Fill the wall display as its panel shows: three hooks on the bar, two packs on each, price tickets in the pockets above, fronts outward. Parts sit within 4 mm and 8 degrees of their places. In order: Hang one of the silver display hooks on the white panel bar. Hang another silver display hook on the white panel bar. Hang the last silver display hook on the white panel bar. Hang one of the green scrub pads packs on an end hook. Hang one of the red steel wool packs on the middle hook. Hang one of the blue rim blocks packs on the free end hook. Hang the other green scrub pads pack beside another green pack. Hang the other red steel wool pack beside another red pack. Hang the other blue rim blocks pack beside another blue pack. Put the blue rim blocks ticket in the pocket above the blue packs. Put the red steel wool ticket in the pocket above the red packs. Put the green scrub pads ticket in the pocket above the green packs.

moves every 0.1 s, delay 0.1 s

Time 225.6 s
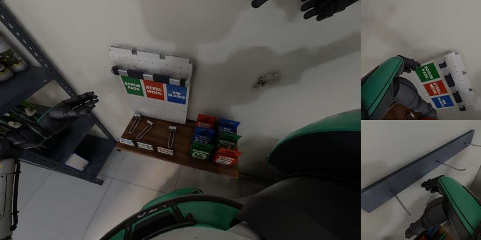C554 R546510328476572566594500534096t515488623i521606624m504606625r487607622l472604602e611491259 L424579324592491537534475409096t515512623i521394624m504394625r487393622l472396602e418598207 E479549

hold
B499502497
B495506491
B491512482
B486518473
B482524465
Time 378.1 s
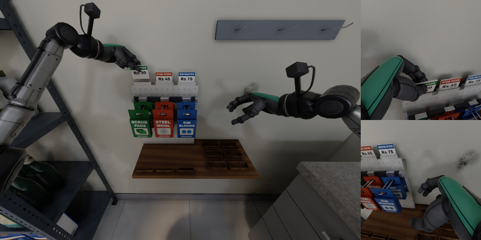C533 R544552345431569520514485598060t515510624i523585625m507584625r490540566l479539559e616566250 L457523385568570524508525404000t515461624i523447625m506447625r490457556l478458551e408548285 E500522

hold
hold
hold
hold
L500504501500501501500
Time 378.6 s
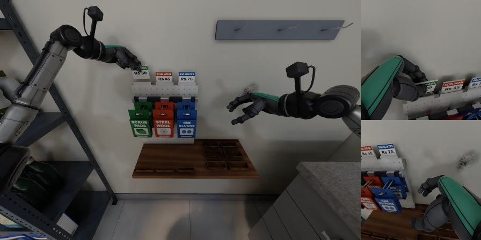C533 R544552345431569520514485598060t515510624i523585625m507584625r490540566l479539559e616566250 L456523387567570525509526404000t515461624i523447625m506447625r490457556l478458551e408548286 E500522

L500507501499503502500
L501509501499502502500e498499499
L500508500
L500507500500499500500
L500505501501497500500
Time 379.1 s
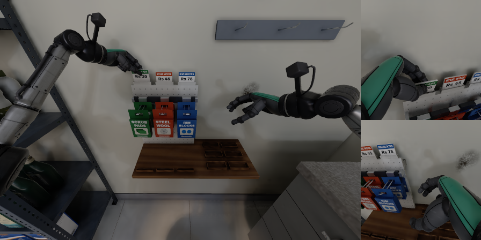C533 R544552345431569520514485598060t515510624i523585625m507584625r490540566l479539559e616566250 L456527387566571523506525403000t515461624i523447625m506447625r490457556l478458551e407548285 E500522

L500504501501494500500
L500503502501492499500
L500503502501491499500
L500503501502491499500
L500503500504492500500
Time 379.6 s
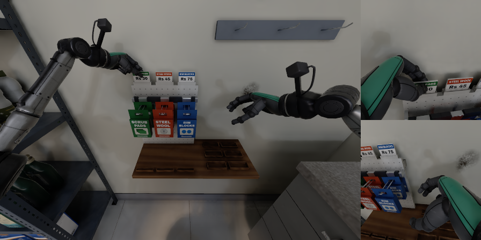C533 R544552345431569520514485598060t515510624i523585625m507584625r490540566l479539559e616566250 L456529388563570534520527406000t515461624i523447625m506446625r490457556l478458551e405552284 E500522

L501502500505494500500
L501501500503496500500
hold
hold
hold
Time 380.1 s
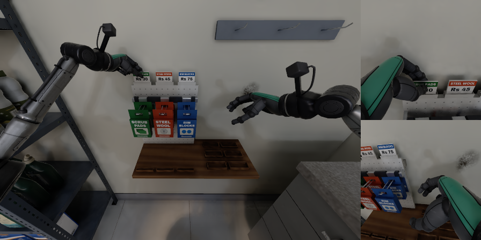C533 R544552345431569520514485598060t515510624i523585625m507584625r490540566l479539559e616566250 L457530388561568541526531409000t515461624i523447625m506446625r490457556l478458551e404554282 E500522

hold
Lt501494498i499504499m500504498
Lt501500500i500500501m500501500
Lt500501500i500499500m500499500
Lt500502500i500499499m500498500
Lt500502500i500498499m500498499
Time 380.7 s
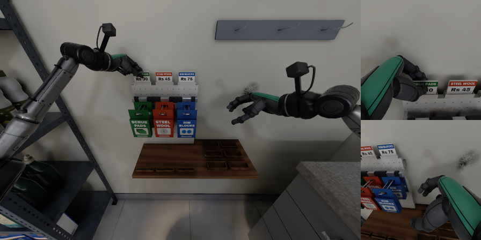C533 R544552345431569520514485598060t515510624i523585625m507584625r490540566l479539559e616566250 L456530388561568541526531409003t515462624i524445626m506444626r490457556l478458551e404554282 E500522

Lt500503500i500497500m500497500
Lt500504500i500497500m500497500
Lt500502500i500497500m500497500r500502502l500501502
Lt500501500r500501504l500501503
Lr500503505l501503504
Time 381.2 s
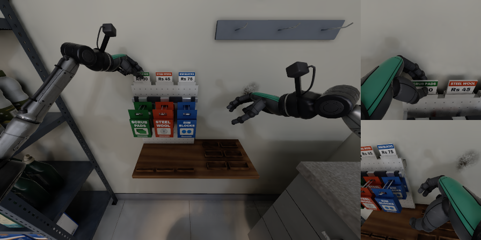C533 R544552345431569520514485598060t515510624i523585625m507584625r490540566l479539559e616566250 L457530388561568541526532409011t515466624i524441625m506440625r490458557l478459552e404554282 E500522

L499496499r500501506l501501505
L497488499
L495483493r500499503l500500503
L494483484r500500502
L493486479r500500502l500500502
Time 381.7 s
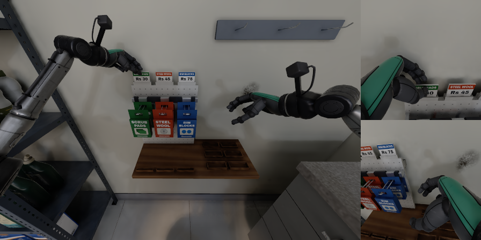C533 R544552345431569520514485598060t515510624i523585625m507584625r490540566l479539559e616566250 L455524385561568541526532409012t515466624i524440625m506440625r490459564l478461558e403552282 E500522

L494490480
L496494486r500500501
L499498494
hold
hold
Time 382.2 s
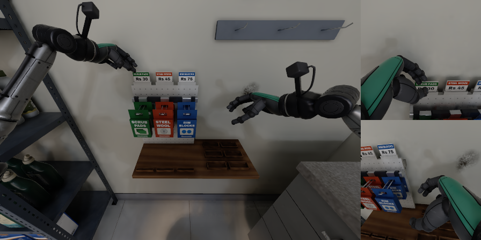C533 R544552345431569520514485598060t515510624i523585625m507584625r490540566l479539559e616566250 L453521379561568541526532409012t515466624i524440625m506440625r490460566l478461559e400553279 E500522

hold
L492502488499501499500t500506500i500494500m500494500
L483505475498502498500t500511500i500488500m500489500
L476508465497503498500t500516500i500484500m500485500
L473509460496504498500t500517500i500483500m500483500e469505466
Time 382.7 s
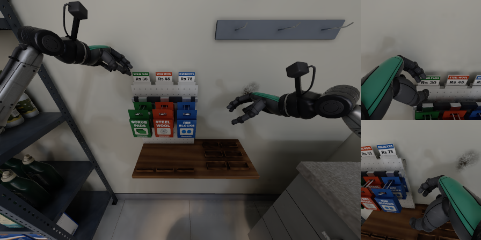C533 R544552345431569520514485598060t515510624i523585625m507584625r490540566l479539559e616566250 L447524370563568538525529407033t515477624i524429625m506429625r490460566l478461559e393555272 E500522

L471509458496504498500t500514500i500487500m500487500
L471509457495504498500
L472510457495504499500
L473510459495504499500
L478508465496503499500
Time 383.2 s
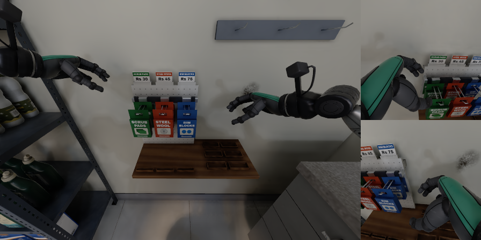C533 R544552345431569520514485598060t515510624i523585625m507584625r490540566l479539559e616566250 L433529350567568530521522405059t515490624i524416625m506416625r490460566l478461559e380556254 E500522

L484505474497503499500
L491502486
L497501495
L500500499
hold
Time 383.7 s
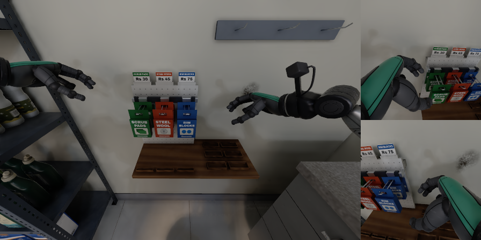C533 R544552345431569520514485598060t515510624i523585625m507584625r490540566l479539559e616566250 L428531341569568526518518403060t515491624i524416625m506416625r490460566l478461559e374554240 E500522

hold
hold
hold
hold
hold
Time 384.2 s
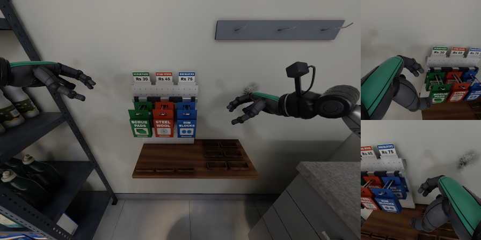C533 R544552345431569520514485598060t515510624i523585625m507584625r490540566l479539559e616566250 L428531341569568525518518403060t515491624i524416625m506416625r490460566l478461559e374554241 E500522

hold
hold
hold
hold
hold
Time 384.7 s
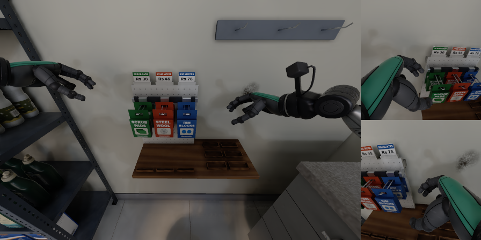C533 R544552345431569520514485598060t515510624i523585625m507584625r490540566l479539559e616566250 L428531341569568525518518403060t515491624i524416625m506416625r490460566l478461559e374554241 E500522

done
